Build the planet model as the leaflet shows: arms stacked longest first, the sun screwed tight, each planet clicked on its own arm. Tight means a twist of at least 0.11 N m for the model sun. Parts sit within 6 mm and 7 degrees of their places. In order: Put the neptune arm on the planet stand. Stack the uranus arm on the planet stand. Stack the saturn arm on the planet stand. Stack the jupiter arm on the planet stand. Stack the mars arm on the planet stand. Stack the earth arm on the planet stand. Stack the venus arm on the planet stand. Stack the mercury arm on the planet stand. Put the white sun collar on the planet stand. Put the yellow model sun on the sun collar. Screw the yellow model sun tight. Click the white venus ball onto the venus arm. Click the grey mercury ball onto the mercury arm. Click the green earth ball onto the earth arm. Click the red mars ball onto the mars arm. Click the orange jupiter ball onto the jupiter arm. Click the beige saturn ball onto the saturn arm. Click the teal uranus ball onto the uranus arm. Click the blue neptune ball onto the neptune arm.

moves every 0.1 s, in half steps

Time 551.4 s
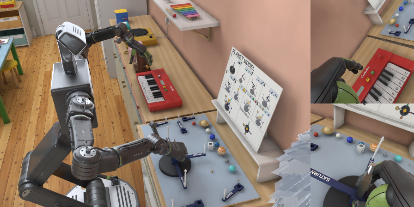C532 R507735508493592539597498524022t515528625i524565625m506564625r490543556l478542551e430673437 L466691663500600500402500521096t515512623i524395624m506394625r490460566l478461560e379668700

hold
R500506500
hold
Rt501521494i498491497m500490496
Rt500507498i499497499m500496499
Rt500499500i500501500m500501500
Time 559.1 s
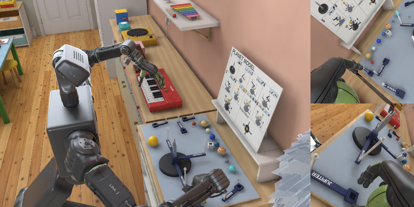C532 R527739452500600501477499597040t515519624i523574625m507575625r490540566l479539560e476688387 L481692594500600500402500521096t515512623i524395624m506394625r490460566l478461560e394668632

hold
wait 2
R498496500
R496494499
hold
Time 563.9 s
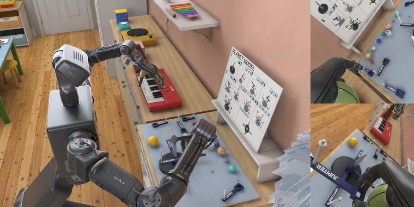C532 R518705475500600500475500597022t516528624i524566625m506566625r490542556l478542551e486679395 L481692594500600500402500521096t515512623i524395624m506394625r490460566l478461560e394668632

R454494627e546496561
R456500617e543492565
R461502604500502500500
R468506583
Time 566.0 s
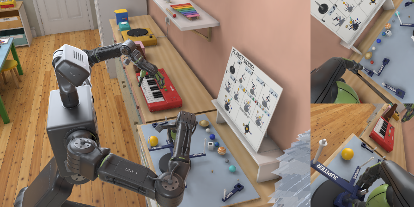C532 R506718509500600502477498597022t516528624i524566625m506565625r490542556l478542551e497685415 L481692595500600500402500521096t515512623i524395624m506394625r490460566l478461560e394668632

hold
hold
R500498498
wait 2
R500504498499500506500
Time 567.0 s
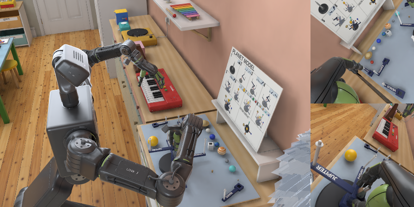C532 R507722509484599499476497597022t516528624i523566625m506565625r490543556l478542551e497688418 L481692595500600500402500521096t515512623i524395624m506394625r490460566l478461560e394668632

R506530499495500534500
R506534499494500529500
R504538499493498523500
R502538498495500513500
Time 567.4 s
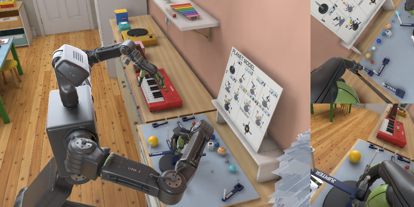C532 R507728509463593495476496597022t516528624i523566625m506565625r490543556l478542551e498692424 L481692595500600500402500521096t515512623i524395624m506394625r490460566l478461560e394668632

R500534498
R500524498t499525492
R500516498500500500500
hold
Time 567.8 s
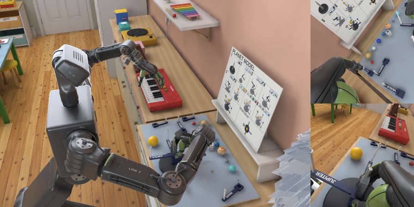C532 R507733509462592494476496597022t516528624i523566625m506565625r490543556l478542551e498694425 L481692595500600500402500521096t515512623i524395624m506394625r490460566l478461560e394668632

hold
hold
Rt499513496i499494498m500494498
Rt500501500i500501500m500499500
Rt500498500i500502500m500502500
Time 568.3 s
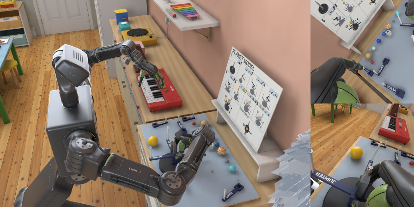C532 R507733509462592494476496597025t516526625i523567625m506565625r490543556l478542551e498694425 L481692595500600500402500521096t515512623i524395624m506394625r490460566l478461560e394668632

Rt500496500i500504500m500504500
Rt499490499i500510500m500510500r500499502l500499501
Rm500510500r500500504l501498505
R497498497t499494500i500505500m500506500r500499504l500499504
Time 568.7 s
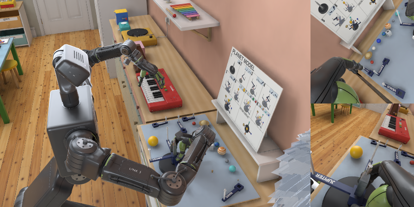C532 R507734509462592494476496597043t516518624i523576625m506575625r490543559l478540553e498695425 L481692595500600500402500521096t515512623i524395624m506394625r490460566l478461560e394668632

Rt499499500r500498506l501498504
Rr500498505l500499504
Rt500501500r500500503l501499504
R498480498m500500501r500500502
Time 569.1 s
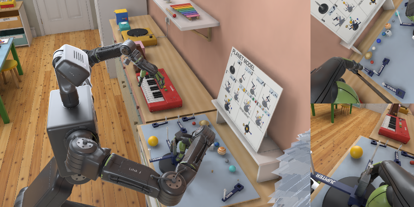C532 R507734509461592494476496597043t515518624i523576625m506576625r490541564l479539558e498695425 L481692595500600500402500521096t515512623i524395624m506394625r490460566l478461560e394668632

R498446498r500500502
R501418494500516498500l500500501e504462480
R506406489501540494500e494450450
R521418478500558492500e483450429
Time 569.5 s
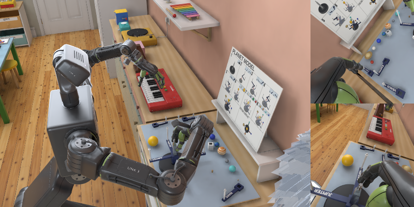C532 R509717508464593502495496600043t515518624i523576625m506576626r490541566l479539559e498687419 L481692595500600500402500521096t515512623i524395624m506394625r490460566l478461560e394668632

R538436467500566490500
R553460460498570491500
R563478456496570491500
R565492455496570491500
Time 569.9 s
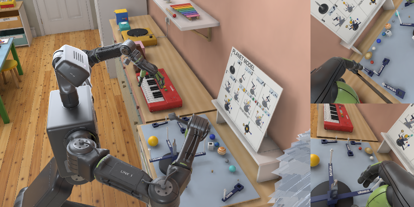C532 R522710500475596515545497589043t515518624i523576625m506576626r490541566l478539559e493680405 L481692595500600500402500521096t515512623i524395624m506394625r490460566l478461560e394669632

R563496454495570493500
R563498456493570492500
R565498457491572494500
R566496457491572494500e500476498
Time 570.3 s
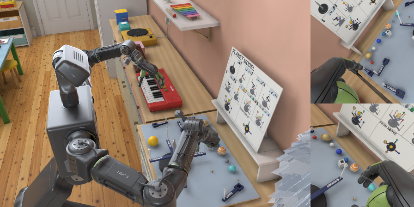C532 R536710491489597520584498555043t515518624i523576625m506576626r490541566l478539559e489676400 L481692594500600500402500521096t515512623i524395624m506394625r490460566l478461560e394669632

R565498457491570496500
R565498457488570497500
R566498457488570497500
R568498459488570499500
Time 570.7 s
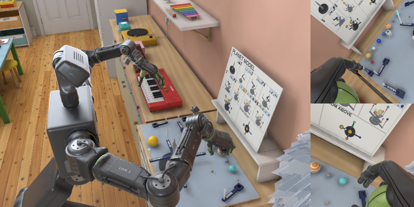C532 R552710482500599515600499506043t515518624i523576625m506576626r490541566l478539559e492673404 L481692595500600500402500521096t515512623i524395624m506394625r490460566l478461560e394669632

R566500459489572502500
R564508460489572502500
R561520462489570504500e532492570
R554538469491570506500
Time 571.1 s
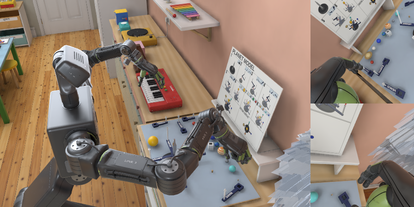C532 R566713474503600507589500455043t515518624i523576625m506576626r490541566l478539559e498671416 L481692595500600500402500521096t515512623i524395624m506394625r490460566l478461560e394669632

R540556476491570506500
R524578485492562507500
R509592494495544505500
R500590498497526503500
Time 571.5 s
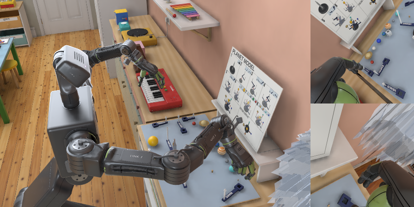C532 R571730471500600501565500424043t515518624i523576625m506576626r490541566l478539559e503677431 L482692595500600500402500521096t515512623i524395624m506394625r490460566l478461560e394669632

R498576498e501532523
R498550498
R498520498
R496504499
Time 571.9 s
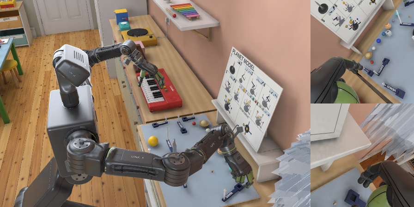C532 R571739471500600501563501423043t515518624i523576625m506576626r490541566l478539559e503682434 L481692594500600500402500521096t515512623i524395624m506394625r490460566l478461560e394668632

hold
R498498498
hold
hold
R499498496
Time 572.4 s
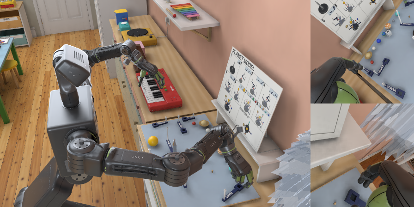C532 R571739471500600501563501423043t515518624i523576625m506576626r490541566l478539559e503682434 L481692595500600500402500521096t515512623i524395624m506394625r490460566l478461560e394669632

hold
hold
hold
R498504498
R497512497
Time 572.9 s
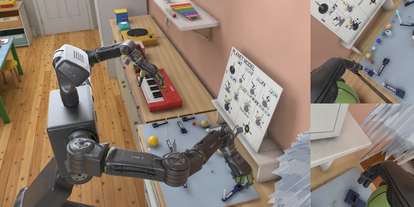C532 R571740471500600501563501423043t515518624i523576625m506576626r490541566l478539559e502683434 L481692595500600500402500521096t515512623i524395624m506394625r490460566l478461560e394669632

R497520497
R496526499
R496526499
R498522498
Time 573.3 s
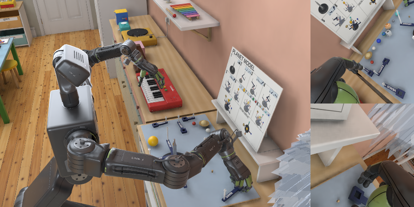C532 R571746471500600501563501423043t515518624i523576625m506576626r490541566l478539559e502685434 L481692595500600500402500521096t515512623i524395624m506394625r490460566l478461560e394669632

R498512498
R498506498
hold
R498500498
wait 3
Rm500500499
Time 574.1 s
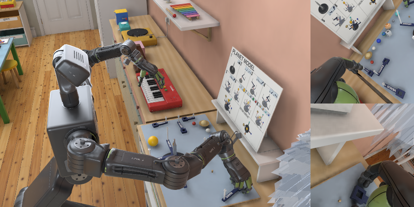C532 R571747471500600501563501423043t515518624i523576625m506576625r490541566l478539559e502687435 L481692595500600500402500521096t515512623i524395624m506394625r490460566l478461560e394669632

R498498500
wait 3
Rt500505500i500496500m500496500
hold
Ri500496500
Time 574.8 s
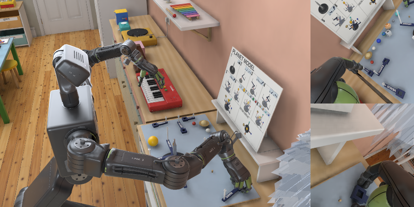C532 R570747471500600501563501423036t515522624i523572625m506572625r490541566l478539559e502687435 L481692595500600500402500521096t515512623i524395624m506394625r490460566l478461560e394669632

Rt500504500i500496500m500496500
Ri500496500m500496500
Rt500504500i500496500
Rt500504500i500496500m500496500
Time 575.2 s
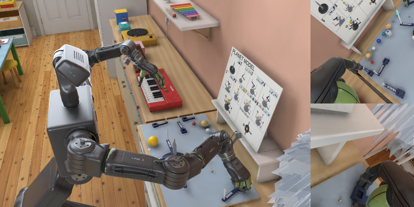C532 R571747471500600501563501423028t515525624i523568625m506568625r490541566l478539559e502687435 L481692595500600500402500521096t515512623i524395624m506394625r490460566l478461560e394669632

Rt500504500i500496500m500496500
Rt500499500i500496500
Rt500505499i500499500m500499500
Rt501515496i499495498m500496498r500500498l500501498
Rt502525492i499491497m499492496r500500497l501500497
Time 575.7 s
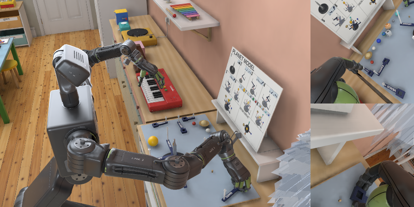C532 R571747471500600501563501423024t515527624i523566625m506566625r490541565l478539559e502687435 L481692595500600500402500521096t515512623i524395624m506394625r490460566l478461560e394669632

R498490498t502525491i499489496m499489495l501501497
R498480498t502524492i499487497m499488496r500500497l501501497
R498472498r500500497
R496474499i498487496l500500498
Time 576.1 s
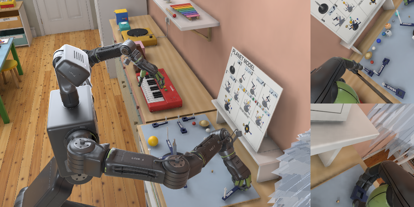C532 R570744471500600501563501423022t515529624i524566625m506566625r490541561l479540555e502685434 L481692595500600500402500521096t515512623i524395624m506394625r490460566l478461560e394669632

R498484500i498488496r500500497l500500498
hold
Rr500501497l500501498
R498498498
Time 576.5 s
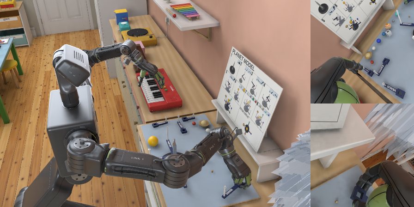C532 R570742471500600501563501423022t515528624i523566625m506566625r490541558l479541553e502684434 L481692595500600500402500521096t515512623i524395624m506394625r490460566l478461560e394669632

R498492498
R498462498r499501498l500501499
R497424497500496500500e504460491
R489392502500482500500e500444473
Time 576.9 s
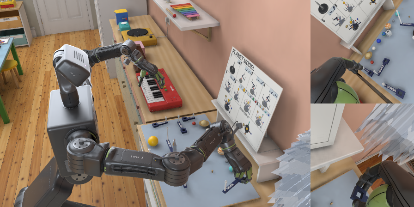C532 R570732471500600501566500424022t515528624i523566625m506566625r490542556l478542551e503680433 L481692595500600500402500521096t515512623i524395624m506394625r490460566l478461560e394668632

R479376510500466500500e496438460
R456382525500456500500
R428400540500452502500
R407428554500452500500
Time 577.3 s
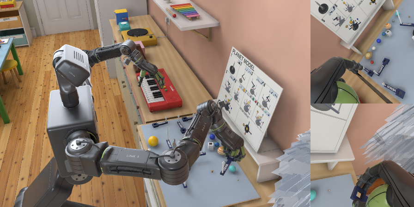C532 R559708478500600501586500450022t515528624i523566625m506566625r490542556l478542551e501669424 L481692595500600500402500521096t515512623i524395624m506394625r490460566l478461560e394669632

R390460562500452500500
R383482567500452502500e496488491
R381494571500452502500e500490502
R380500573500452502500e504494511
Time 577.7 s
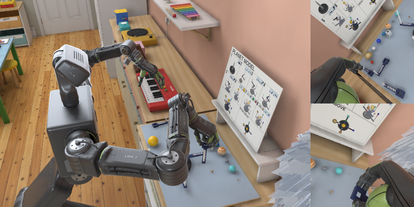C532 R537704490501600500598499479022t515528624i523566625m506566625r490542556l478542551e500666421 L481692595500600500402500521096t515512623i524395624m506394625r490460566l478461560e394669632

R381502571500452500500
R390502566502456500500
R402504557502462502500
R422506547500470502500
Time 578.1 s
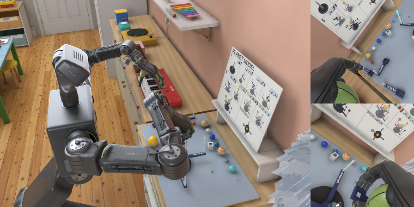C532 R511705506501600500599499514022t515528624i523566625m506566625r490542556l478542551e501666426 L481692595500600500402500521096t515512623i524395624m506394625r490460566l478461560e394668632

R442510533500478502500
R468508518502488502500
hold
hold
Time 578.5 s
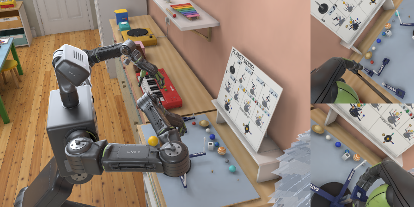C532 R506706509501600500598499522022t515528624i523566625m506566625r490542556l478542551e502667430 L481692595500600500402500521096t515512623i524395624m506394625r490460566l478461560e394668632

R499498496500500500500
R498500498
R500504498500500498500
R500510498
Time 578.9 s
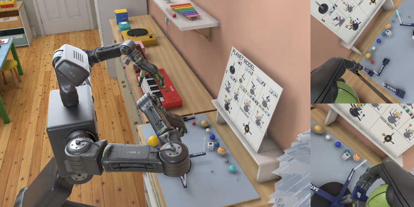C532 R506707509501600500598499522022t515528624i523566625m506566625r490542556l478542551e502667430 L481692595500600500402500521096t515512623i524395624m506394625r490460566l478461560e394668632

R501520496501500496500
R501530496
R499532496
R498530498e500512498
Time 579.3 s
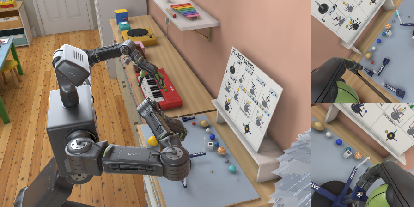C532 R506714509502600500598498522022t515528624i523566625m506566625r490542556l478542551e502671430 L481692595500600500402500521096t515512623i524395624m506394625r490460566l478461560e394668632

R498526498
R498522498
R498516498
R500512498
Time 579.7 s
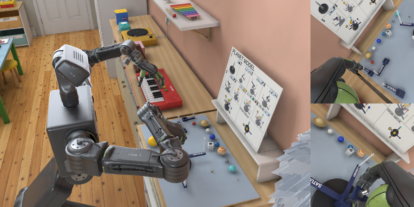C532 R506719509502600500598498522022t515528624i523566625m506566625r490542556l478542551e502673429 L481692595500600500402500521096t515512623i524395624m506394625r490460566l478461560e394669632

R498506498
R498500498
hold
hold
R499504496508500500500
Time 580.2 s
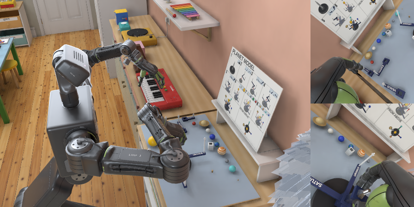C532 R506719509502600500598498522022t515528624i523566625m506566625r490542556l478542551e502674429 L481692595500600500402500521096t515512623i524395624m506394625r490460566l478461560e394669632

R499512496518500500500
R500520492528498502500
R500526492534498503500
R500530492536498504500
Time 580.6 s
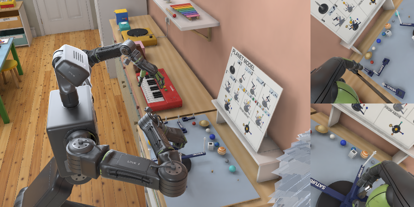C532 R506722509501599516597495522022t515528624i523566625m506565625r490542556l478542551e499680419 L481692595500600500402500521096t515512623i524395624m506394625r490460566l478461560e394669632

R502534492536498506500
R502534492529498506500e467532446
R501534494520498504500
R501526496
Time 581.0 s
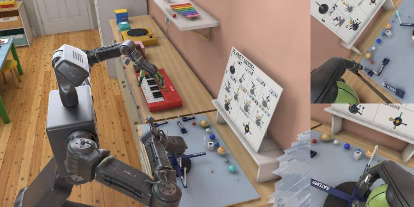C532 R506729508497592539597494522022t516528624i523566625m506565624r490542556l478542551e493687408 L481691594500600500402500521096t515512623i524395624m506394625r490460566l478461560e394668632

R500520498
Rt500524492m500490496r500501500
hold
hold
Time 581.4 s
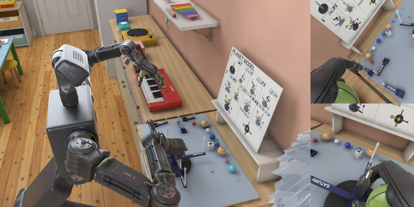C532 R506731508497592539597494522022t516528624i523566625m506565624r490543556l478542551e492689407 L481692595500600500402500521096t515512623i524395624m506394625r490460566l478461560e394668632

Rt500512497i499494499m500495499 L524518485500494500500t500489501i500515501m500512500
Rt501500500i500499500m500499500r500499500 L547542469500486500500
R500506498502500502500t500498500i500502500m500502500 L569560455500480500500t500487501i500513500m500512500
R500500498t500496500i500504500m500504500 L580570450500476500500t500488500i500510500m500512500
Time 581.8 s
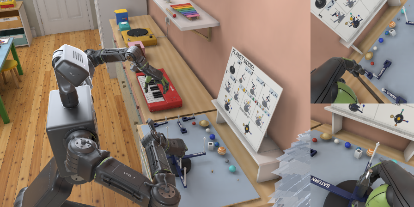C532 R506731508497592540597494522025t516526624i523567626m506566624r490542556l478542551e492689407 L490700589500600500401500512078t515501624i524410625m506406625r490460566l478461560e403668632

R498468498t499491500i500509500m500509501r500499502l500499501 L585576447500472500500t500487500i500512500m500512500
R499432494498498500500t499490500m500508501r500499504l500500503 L585578445500472498500t500488500i500512500m500512500
R502414462490490498500t499494500l500499504 L584580444500472498500t500489500i500509500m500512500e611514469
R508414424484484499500r500499506 L576576449500474498500t500491500i500505500m500505500
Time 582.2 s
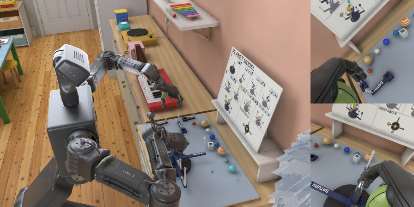C532 R507720505496593537597495525043t515517624i523575626m506575625r490541560l478541554e492682404 L509717579499600499400499492050t515487624i524423625m506420625r490460566l478461560e427670627

R512428396480480498500t500501500l501497504 L546546467500484498500t500497500m500505500
R513442384480478496500r500500505l501498503 Lt500497500
R511450380480476496500r500500502l501499503 L498498500t500493499i499505499m500506499r500500499l501500499
R512454378478476495500r500500502 Lt500499500i500501500m500501500r500500501l501500500
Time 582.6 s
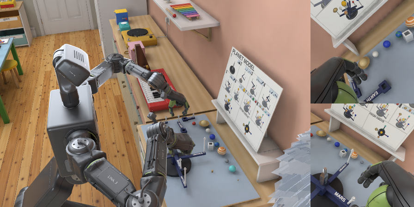C532 R510707480494597523591496540043t515518624i523576626m506575625r490540565l479539558e476671385 L515723574500600499401500485040t515481624i524426625m506426625r490460566l478461559e435672624

R514458378479478493500 Li500499500r500500501
R516460379481478494500l500500501 Lr500500501
R514464388481478494500 Lt500501500i500499500
R509468402483480492500 L502504498502498498500
